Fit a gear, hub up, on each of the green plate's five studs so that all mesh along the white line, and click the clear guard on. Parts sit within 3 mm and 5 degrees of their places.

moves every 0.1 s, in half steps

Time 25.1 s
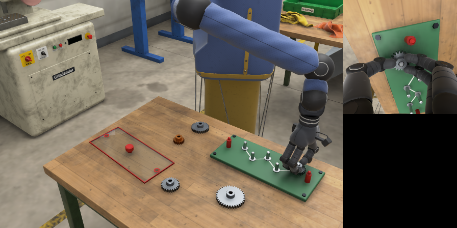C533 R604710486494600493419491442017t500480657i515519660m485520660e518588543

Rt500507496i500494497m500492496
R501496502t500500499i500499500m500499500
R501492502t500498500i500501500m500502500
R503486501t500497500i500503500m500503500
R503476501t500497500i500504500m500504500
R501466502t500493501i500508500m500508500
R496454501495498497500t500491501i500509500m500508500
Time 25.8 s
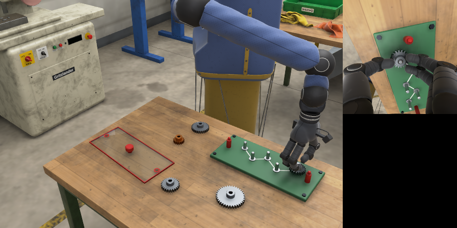C533 R604705486494600493419491442027t500475657i515524661m485525660e518585544

R489446497487498494500
R475448494479500488500
R466462494472498486500
R464470493469498483500
R466480492469498483500t500500501e403492518
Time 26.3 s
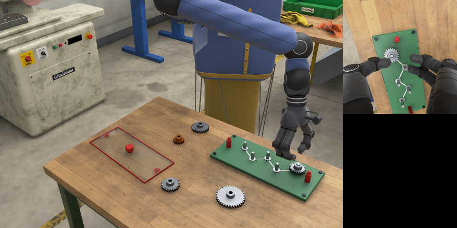C533 R597694484505596472419487443040t500468658i515531661m485530660e497578548

R461486490467498484500
R454486488467498484500
R439486481468498486500
R422490474470498491500
R411494469476500498500
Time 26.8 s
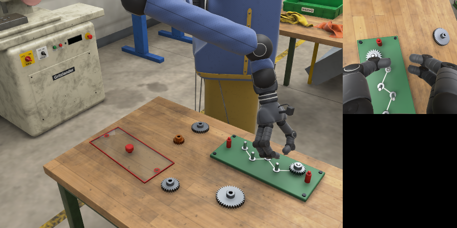C533 R581690478517582445418480446040t500468659i515531661m485530660e470578555

R408496465484500503500
R408502463496500508500e441504524
R409510463506500513500
R411518462516500516500
R416528463524500515500
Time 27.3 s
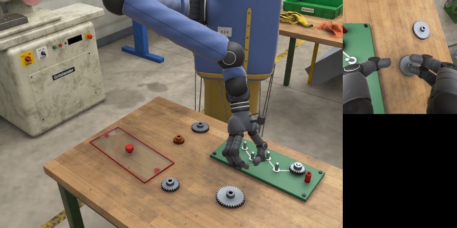C533 R555693468510583445421473445040t500468659i515531661m485530660e457579561

R430528469525502513500
R451524479523502511500
R470516487518500511500
R482510491513500508500
R492504496
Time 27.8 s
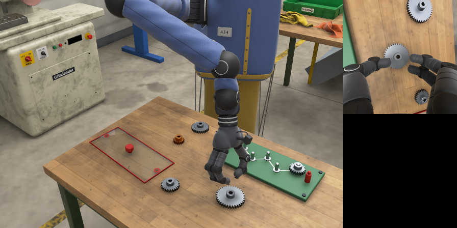C533 R542699462502593462423478441040t500468659i515531661m485531660e460581559

R496500499503502501500
hold
hold
hold
hold
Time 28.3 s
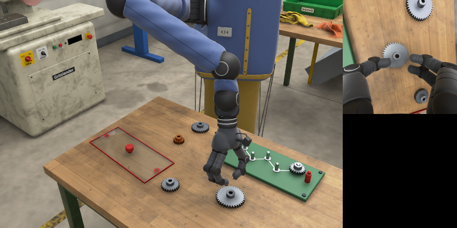C533 R541700462502593464422478441040t500468659i515531661m485531660e460581558

R505498503
hold
hold
R503496501
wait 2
R504506499509500503500t500501499i500499499m500499499
R504516494521498506500t500505498i500496498m500496498
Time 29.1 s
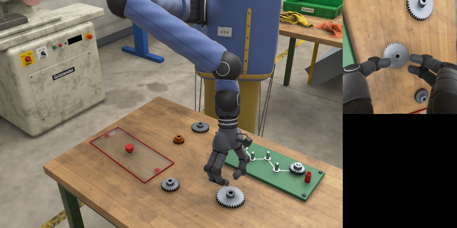C533 R541700462501594466422479440040t500468659i515530660m485530660e463581557

R509526490528498509500t500504500i500496500m500496500
R508530491531500511500t500504499i500497499m500497499
R509532495528500508500t500509497i500492498m500493498
R506534498521498506500t500499500i500499500m500499500
R502530499t500503499i500495499m500495499
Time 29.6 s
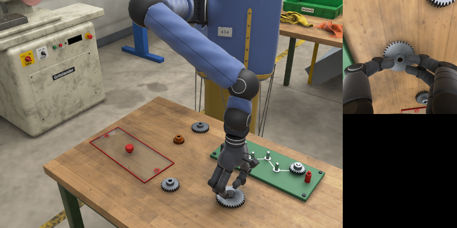C533 R542710460495600491424491435024t500476656i515523658m485524658e480587549

R503520501503500501500t500497502i500502502m500502502
R501512502t500498502
R503508501
hold
Ri500501500
Rt500498501
hold
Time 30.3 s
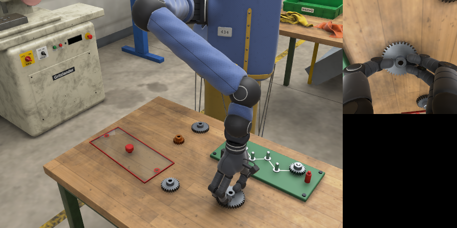C533 R542713460495600493424491435029t500474657i515525660m485525660e482590547

Rt500503502i500495500m500496500
Rt500511501i500488500m500488500
hold
Rt500499500i500500499m500500499
Rt500504496i500496495m500497496
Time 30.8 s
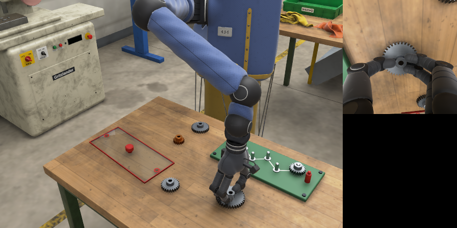C533 R543713460495600493424491435018t500479658i515520661m485519660e482589547

Rt500510493i500490493m500492494
R501498502t500513492i500488493m500490494
R501490502t500513493i500489494
R501480502t500515493i500486494m500488495
R503462501
R506448504t500515492i500485493m500487494
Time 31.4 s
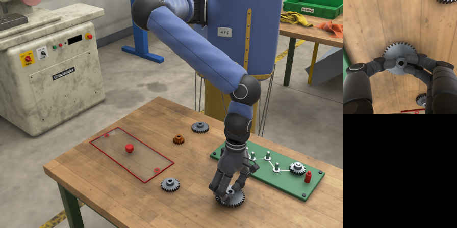C533 R542711460495600493424491435016t500480658i515520660m485519660e482588548

R522440516
R543442528500498500500
R565450542500496500500
R580458551500496500500
R586470555501494502500
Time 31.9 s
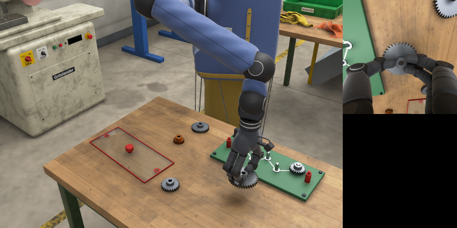C533 R556698468495600492426491434016t500480658i515520661m485519660e485579550

R587484557503494501500
R591492558502494499500
R589498559500494500500
R579502552500494500500e542502492
R565504544e535506492
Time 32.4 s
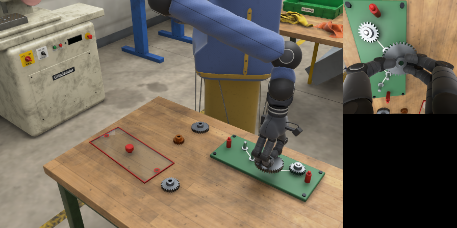C533 R579698483495600492430490429016t500480658i515520661m485519660e497577548

R547504533501498497500e525508494
R533504523
R517500513
hold
hold
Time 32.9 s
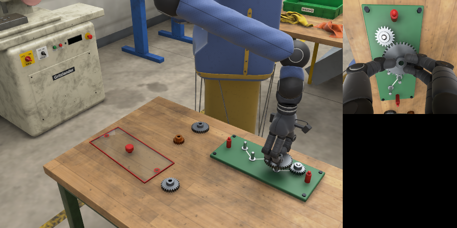C533 R586700488496600492430491429016t500480658i515520661m485519660e500578548

R503494501
hold
R501498502500498500500
R499502503
R501506502498498501500
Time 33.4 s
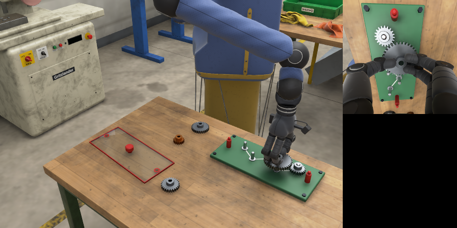C533 R586701488496600492431492428016t500480658i515520661m485519660e500578548

R501508502
R503512501
R503514501
R503514501
R503514501
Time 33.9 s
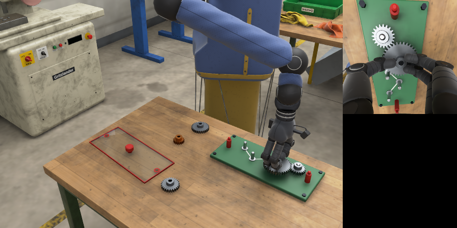C533 R586706488496600492432491428016t500480658i515519661m485518660e500581546

R501514502
R501512502
R503508501
R503504501
hold
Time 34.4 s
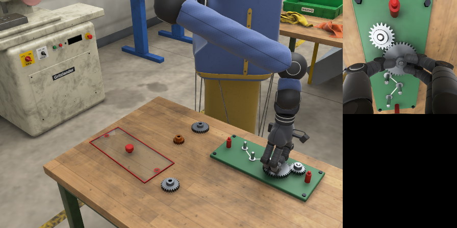C533 R586709488496600491432491428016t500480658i515519661m485518660e500584546

hold
R501498502t500508496i500492496m500493497
R501496502t500500501i500499500m500499500
R501492502t500498500i500501500m500502500
R503486501t500497500i500503500m500503500
R503476501t500497499i500504500m500504500
R501466504t500493500i500508500m500508500
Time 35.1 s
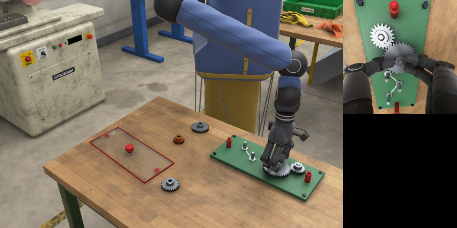C533 R586707488496600491432491428022t500477658i515522661m485521660e500582546

R492454509496500499500t500491501i500509500m500510500
R482446515488500496500t500493500i500506499
R467450526478500491500m500504500
R453460535471500489500t500499500
R444470540468500486500
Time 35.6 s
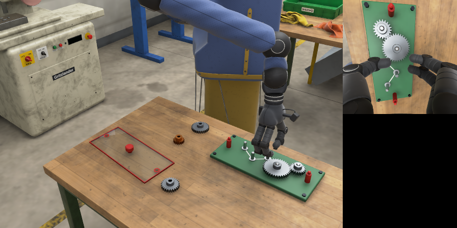C533 R579695492501597476431483430040t500468658i515530660m485531661e483573553

R442478541466500486500
R434484548468500487500e384498545
R424488555471500489500e382500552
R414490558477502493500e391504553
R410492558485504499500e402504554
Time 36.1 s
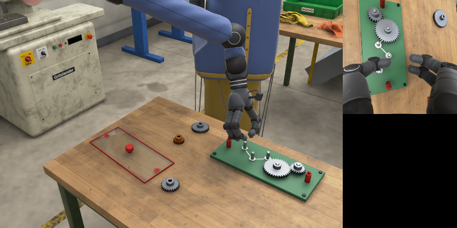C533 R558690505511585448428471437040t500468659i515530660m485531661e452571567

R413494555494502502500e415502554
R411496555500504506500e423498553
R411498555505504509500e431496553
R413502555508504510500e436498553
R413508555511504509500e438502555
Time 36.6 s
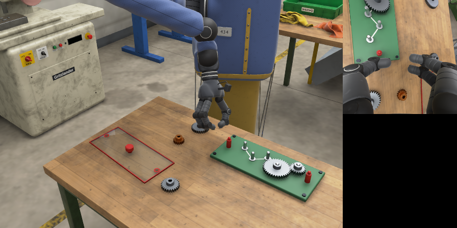C533 R533690521505585447428467439040t500468659i515530660m485531661e432570582

R413514555514504510500e437508553
R412518553518504511500e441512551
R413524550520504510500e445514550
R428524543520504508500e455516541
R441524537517502507500e465516533
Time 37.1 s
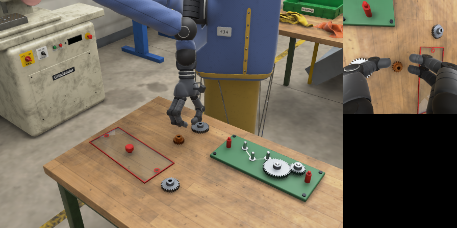C533 R509696535498592460428471437040t500468659i515530660m485531661e417572597

R455520528515502506500
R468512519512502504500
R484506510
R499500503
hold
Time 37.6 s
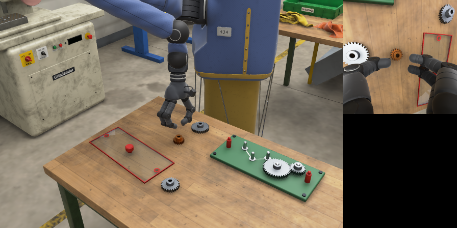C533 R501700540495595468428474435040t500468659i515530660m485531661e413574601

hold
R504504499509500501500t500505500i500496500m500495500
R503514497520500502500t500503499i500498499m500498499
R506524492526498502500t500508497i500494498m500494497
R506530492527498499500t500500499i500499499m500498499
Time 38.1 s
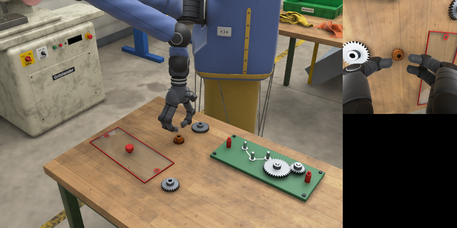C533 R501703539494598480429482432032t500473658i515527659m485527659e416575596

R504532494522498501500t500505498i500495498m500494498
R503534497515500501500t500499502i500499502m500499502e516516472
R504528501508500499500t500502500i500497500m500498500
R503520503t500498501i500501501m500501501
R501512504t500499501m500501501
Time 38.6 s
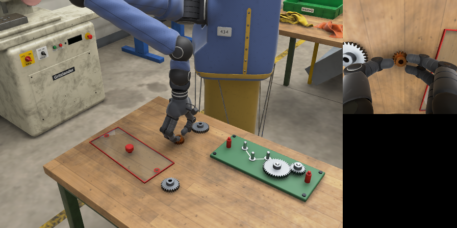C533 R502712538495600493429491430026t500475657i515524659m485524659e420579589

R501506502i500501501
R503502501
R503500501
hold
hold
Rt500505500i500496500m500495500
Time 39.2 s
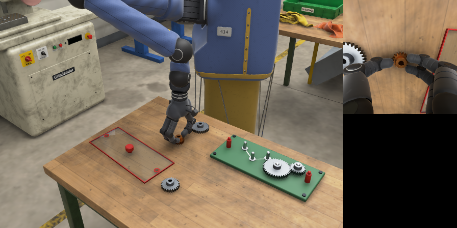C533 R502713538495600493429491430029t500474659i515525660m485525660e420580589

Rt500512500i500488500m500488500
Rt500504498i500497498m500497498
Rt500507495i500494496m500494496
Rt500513491i500490493m500490493
Rt500514492i500489494m500489494
